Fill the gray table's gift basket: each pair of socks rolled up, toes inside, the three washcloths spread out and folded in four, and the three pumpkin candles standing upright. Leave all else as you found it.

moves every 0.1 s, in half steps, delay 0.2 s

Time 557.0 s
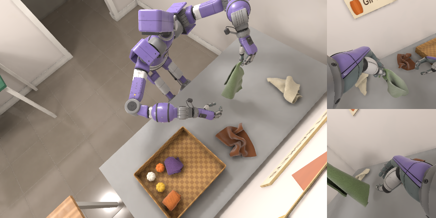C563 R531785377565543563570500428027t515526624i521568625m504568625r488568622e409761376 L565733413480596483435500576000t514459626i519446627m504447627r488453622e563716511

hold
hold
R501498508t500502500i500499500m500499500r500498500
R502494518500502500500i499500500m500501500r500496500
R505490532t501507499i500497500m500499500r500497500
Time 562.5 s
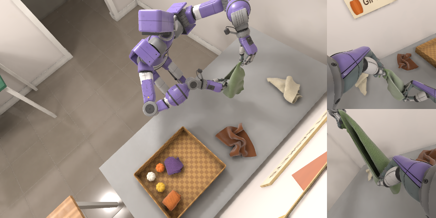C563 R548782419566546559567500426000t514539626i519551626m503551626r487547622e432775378 L565733413480596483435500576000t514459626i519446627m504447627r488453622e563716511

hold
hold
hold
hold
hold
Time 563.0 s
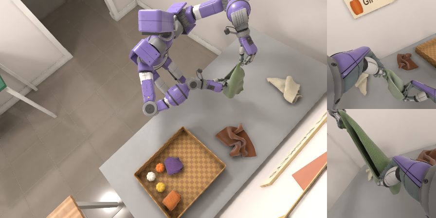C563 R548783419566546559567500426000t514539626i519551626m503551626r487547622e432775378 L565733413480596483435500576000t514459626i519446627m504447627r488453622e563716511

hold
hold
hold
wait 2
R498496494496498501500 L500502500502502499500
R498492488493496504500 L503502501
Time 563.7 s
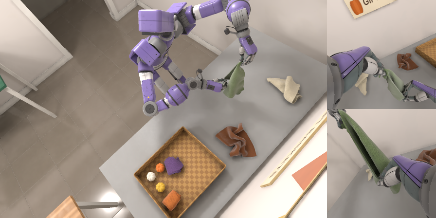C563 R548783419566546559567500426000t514539626i519551626m503551626r487547622e432775378 L565733413480596483435500576000t514459626i519446627m504447627r488453622e563716511

R495486480490492508500 L506504504501504497500
R495482472485486511500 L509506508501506497500
R492478465481482513500 L509510508503510497500
R491474461480480515500 L509510508503510497500
R490470457478480516500 L511512509503512495500
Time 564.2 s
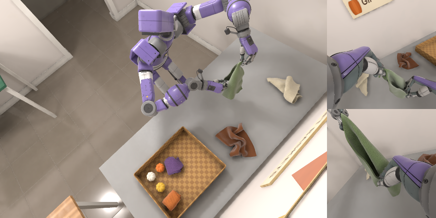C563 R547780415560554559571498430000t514539626i519551626m503551626r487547622e432768376 L566734414481597485438500578000t514459626i519446627m504447627r488453622e563717511

R490470459478480516500 L512510511503512495500
R490472457477480518500e504448492 L512512511503510497500
R490472459477480518500e509452495 L511510509503510497500
R491470461476480517500 L511512509503512497500
R494470462477478514500 L511512509503512495500
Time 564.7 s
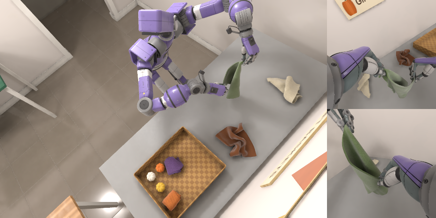C563 R543774405541572556583497444000t514539626i519551626m503550626r487547622e431754372 L569737417483598489446500584000t514459626i519446627m504447627r488453622e564719513

R496470463477478514500 L513514508503512495500
R499468466475478513500 L513514506503512495500
R503468472473480509500 L512514504502514493500
R505466471473480507500 L512514504504516492500
R506466473473480507500 L514516504504516492500
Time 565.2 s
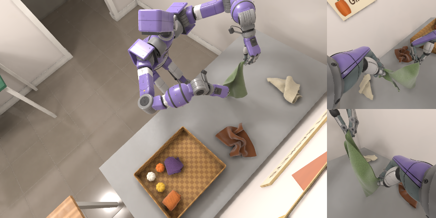C563 R541767395521587545592498461000t514539626i519551626m503550626r487547622e436745372 L572741419486599493455500589000t514459626i519446627m504447627r488453622e565721514

R506468475473480507500 L513516502504514492500
R508468474472480505500 L513516502502514493500
R508466474472478505500 L511516502501516491500
R506468475473480507500 L512518504503516491500e501504504
R506468475473480507500 L511518502504514492500e501504502
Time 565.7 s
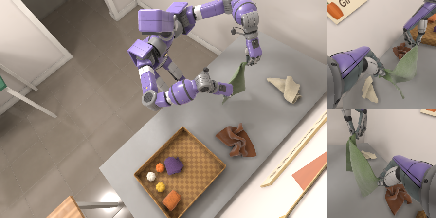C563 R542759387509596525598497479000t514539626i519551626m503550626r487547622e444739373 L576745420492600497468500595000t514459626i519446627m504447627r488453622e566724514

R505470477475482506500 L511514502502514493500e502506499
R504476482480484505500 L509512501503512495500e501506502
R504484486486490503500 L507508502503508495500
R503488491490492501500 L504506501
L502502499499502498500
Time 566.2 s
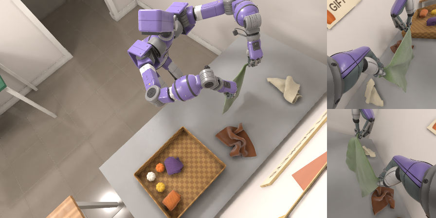C563 R543751380501600504600499497000t514539626i519551626m503550626r487547622e450732376 L579749421499600500480500598000t514459626i519446627m504447627r488453622e566725514

L500502500500502500500
L500500500
R499500498
hold
hold
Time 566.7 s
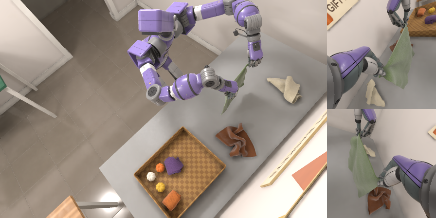C563 R544749378500600500600500500000t514539626i519551626m503550626r487547622e452731376 L580750421500600500483500598000t514459626i519446627m504447627r488453622e566726514

hold
hold
hold
hold
hold
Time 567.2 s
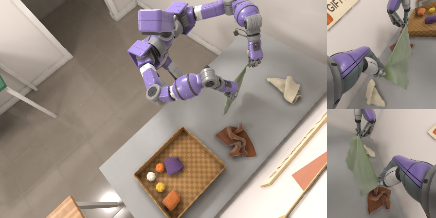C563 R544749378500600500600500500000t514539626i519551626m503550626r487547622e452731376 L580750421500600500483500598000t514459626i519446627m504447627r488453622e566726514

hold
hold
hold
hold
hold
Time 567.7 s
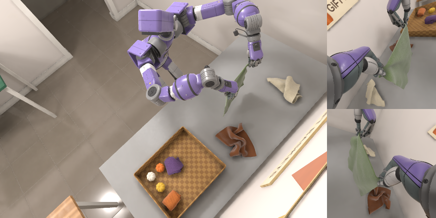C563 R544749378500600500600500500000t514539626i519551626m503550626r487547622e452731376 L580750421500600500483500598000t514459626i519446627m504447627r488453622e566726514

hold
hold
hold
hold
hold
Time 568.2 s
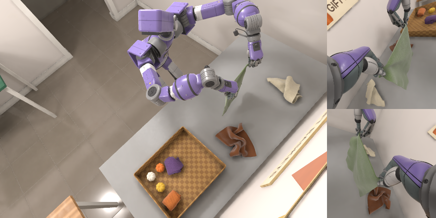C563 R544749378500600500600500500000t514539626i519551626m503550626r487547622e452731376 L580750421500600500483500598000t514459626i519446627m504447627r488453622e566726514

hold
hold
hold
hold
hold
